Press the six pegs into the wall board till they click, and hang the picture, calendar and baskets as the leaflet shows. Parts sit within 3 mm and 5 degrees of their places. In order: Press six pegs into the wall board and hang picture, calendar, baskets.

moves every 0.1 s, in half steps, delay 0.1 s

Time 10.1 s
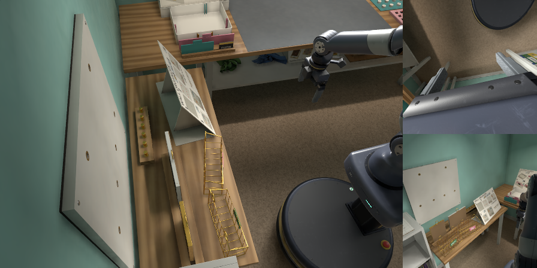C555 R607722457500600500526500403110e647611403

hold
B502498500
B507493499
B514486498
B521479497
B527473497
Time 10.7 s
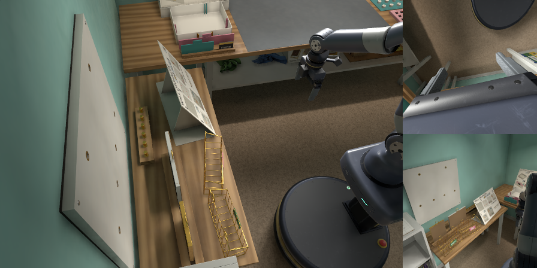C555 R601721461500600500525500403110e640611407

B532468496
B536463495
B542458494
B545455494
R498500500 B546454494
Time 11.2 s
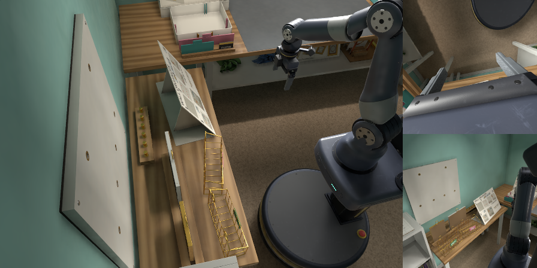C555 R577722478500600500523500403110e615611423

B547452494
B548452494
B547453494
B546454494
B543457494
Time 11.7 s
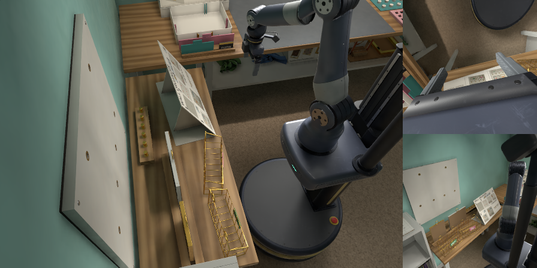C555 R547722499500600500521500402110e585611443

B540460495
B535465496
B529471496
B523476496
B517483498
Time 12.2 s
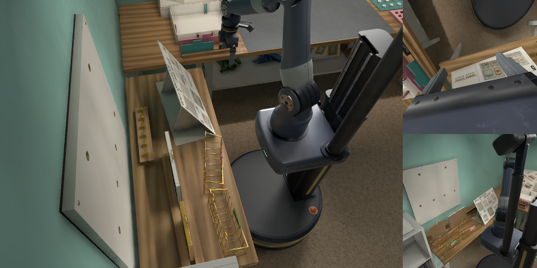C555 R527722514501600500519500402110e564611457

B511489499
hold
hold
hold
hold
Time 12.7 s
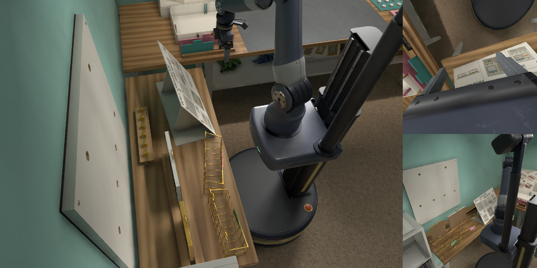C555 R524721516500600500519500402110e561611459

R496498498500498500500
R478488491502492500500
R455478482502484502481
R431470471502478502500
R413466464502472502465
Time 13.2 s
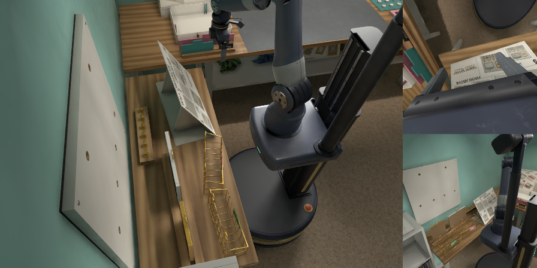C555 R515717513500600501529501404102e559611457

R403466462504470504500
R405472462504472504470
R404478460502472504500
R404482460502474504477
R400484460502474504500
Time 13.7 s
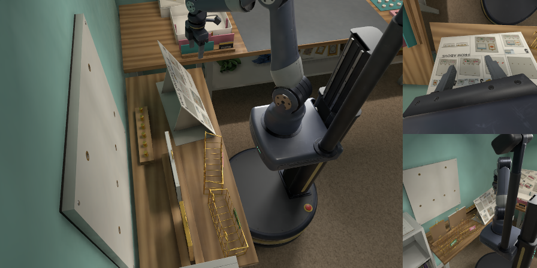C555 R489710502496600504554505416057e550613453

R402488460504476506486
R402494460504478506500
R402498460502480506489
R402510458500480504500
R406520458500482504500
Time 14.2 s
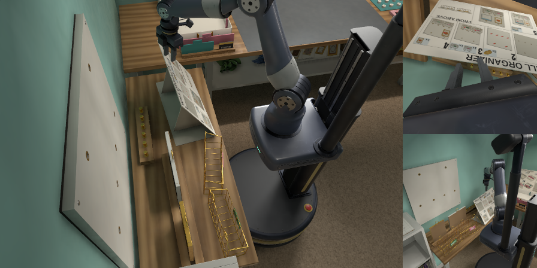C555 R461710491492600505570509429032e536619453

R412536458500484502500
R420550461500484500500
R429566465498486498500
R439576468498490496500
R447584472498492494500
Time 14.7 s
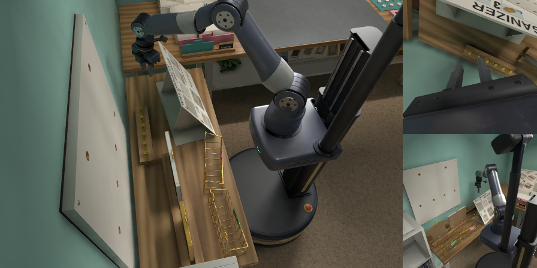C555 R440725481493600503579507439032e517633453

R455588476498492494500
R461594480498494494500
R467596483498494496500
R473598487498496496500
R478592491498498498500
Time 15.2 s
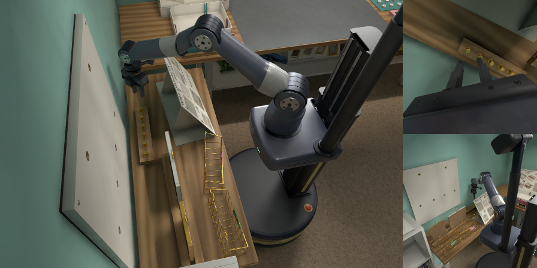C555 R429751476500600501583501444032e502654453

R488574496
R496552498
R500526500
R502508500500500500500
R502498500
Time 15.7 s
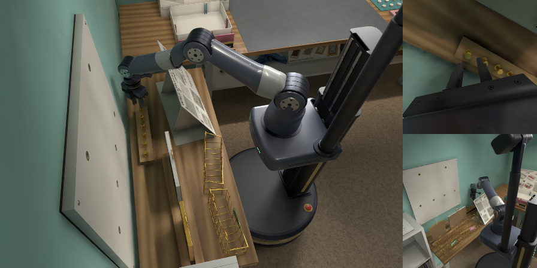C555 R427764475500600500583500444032e498663454

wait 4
R502496500
hold
hold
hold
R506516506
R508532512
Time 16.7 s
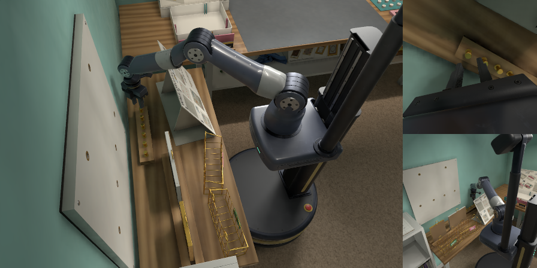C555 R427764476500600500583500444032e498664454

R508544512
R506544506
R504538502
R502526502
hold
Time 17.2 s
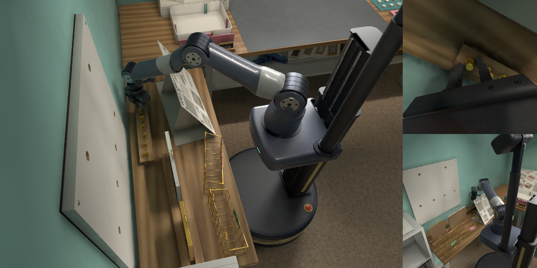C555 R428775477500600500583500444032e496670456

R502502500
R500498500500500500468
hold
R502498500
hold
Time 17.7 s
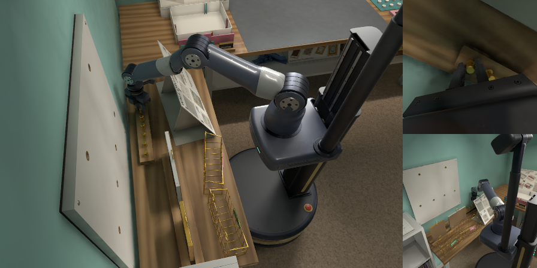C555 R428776478500600500583500444017e496671456

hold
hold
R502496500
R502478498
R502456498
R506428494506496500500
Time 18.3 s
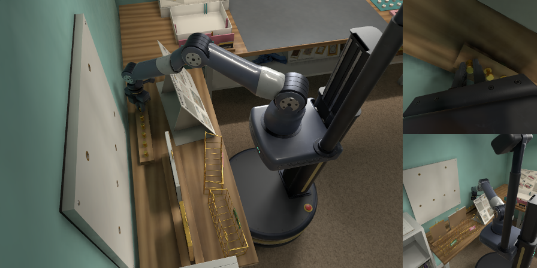C555 R428771478500600500583500444017e497667456

R510408488512494498500
R515398479520490499500
R521398469528486501500
R526398463532482501500
R530402461530482503500
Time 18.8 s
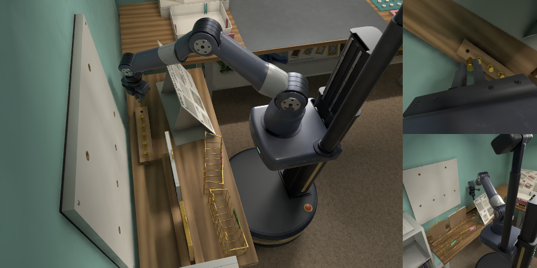C555 R432745471498598520589511455016e505645445

R532404457528482505500
R534406455526482505500
R536408451524480507500
R536410449522480509500
R538412443522478509500
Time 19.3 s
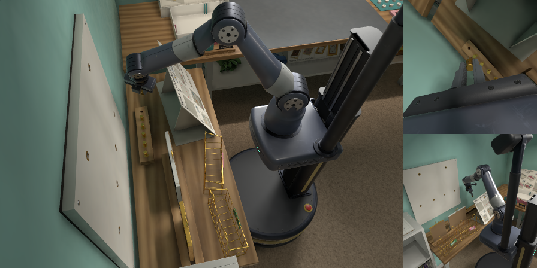C555 R441720458486590542594526477016e523625432

R540418442520478509500
R541420436518476513500
R541424434516474513500
R541428430514474513500
R539432427511474514500
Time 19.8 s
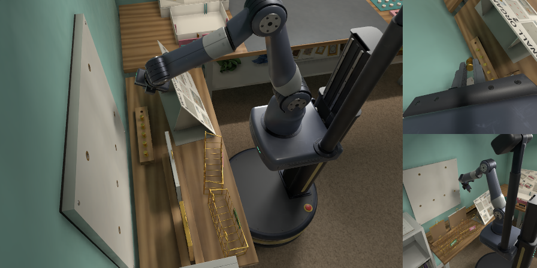C555 R451698440465579550592538504016e545612424

R539434422509472516500
R539438420507472516500
R535440415507470516500
R532440411505468516500
R526444409503470518500
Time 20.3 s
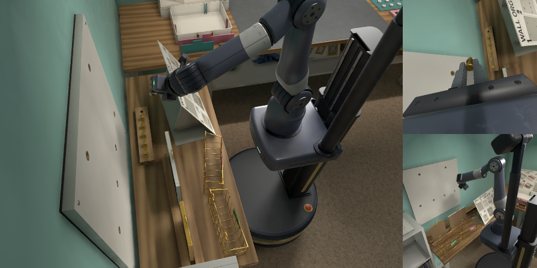C555 R461681417440568543580550532016e566606424

R524444405503470518500
R522444403503468518500
R518444405501468520500
R516444403499470520500
R516444401499472520500
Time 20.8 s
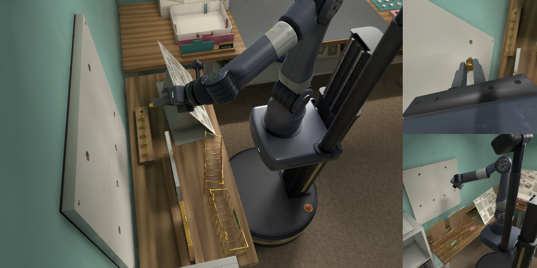C555 R467666390419554524557562554016e575605427

R514444400499472522500
R514444400499472522500
R512442398499472522500
R508442400501474524500
R504440400501476526500
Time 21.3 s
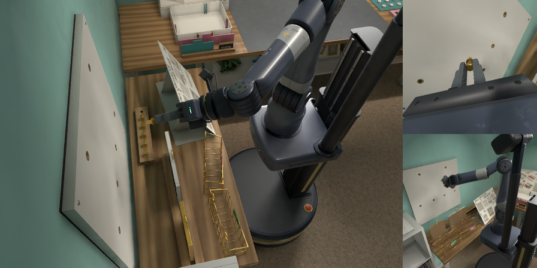C555 R470650362407536502528571565016e575605425

R498440400499476528500
R486440403501478530500
R472442411503482532500
R453448420503484532500
R441456434503488530500
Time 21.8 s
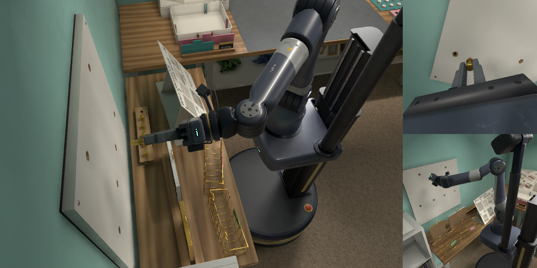C555 R464635336402509484496572569016e568607413

R440472456503492520500
R451488480502496510500
R470494497
hold
hold
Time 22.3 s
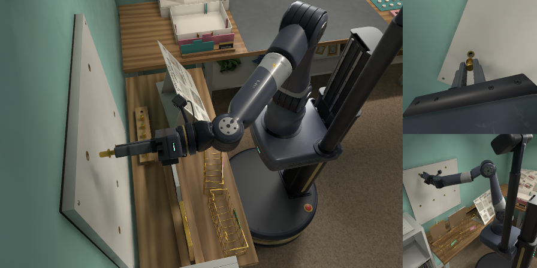C555 R453631329402500480486570570016e561610406

hold
hold
hold
R500500504
R500500506
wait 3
R490498502
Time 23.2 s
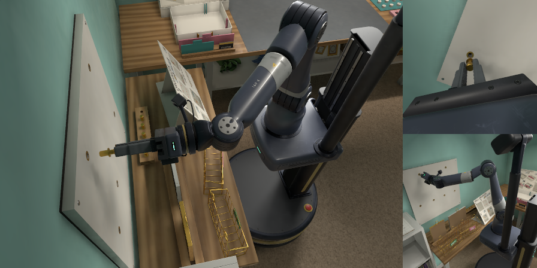C555 R453632329402500481486570570016e561610406

R480498501
R478500499
R482498499
R484498499
R486498499
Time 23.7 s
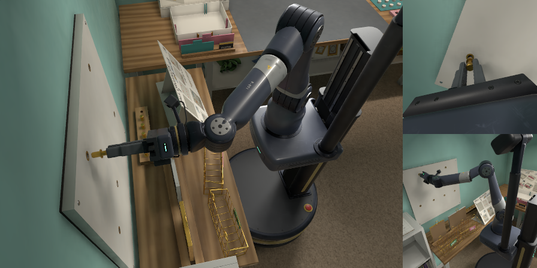C555 R448632329402500481486570570016e558612404

R484498499
R482498499
R480498499
R476498499
R474498499
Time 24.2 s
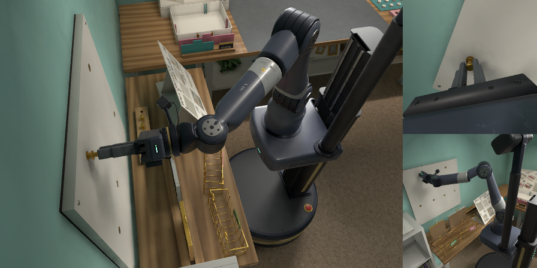C555 R444632328402500481486570570016e555613402

R470498497
hold
hold
R496498502
R504498504
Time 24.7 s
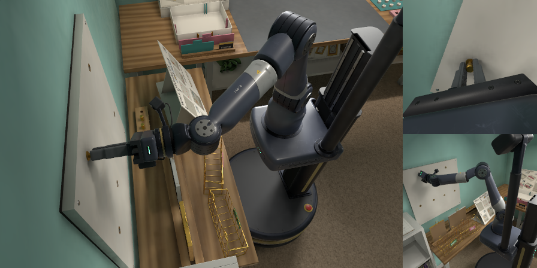C555 R442632327402500481486570570016e554614401

R506498504
hold
hold
R502498504500500500516
R504498504
